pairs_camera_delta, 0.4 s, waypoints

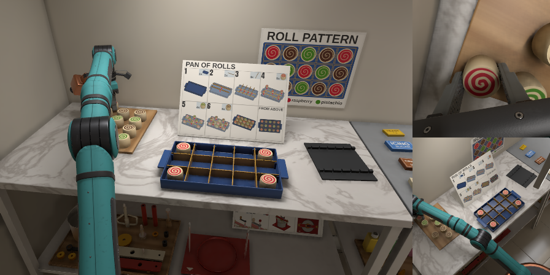R -422 -146 1300, -2 85 52, 49 46 -74, 49. Base. Camera 599, 2 -85 -52

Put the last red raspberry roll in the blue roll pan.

position x=+1 y=-20 z=-13 rotation rx=+0.1 ry=-0.2 rz=+0.0 grip=-3 | base forward=+0 left=+0 turn_left=+0.0
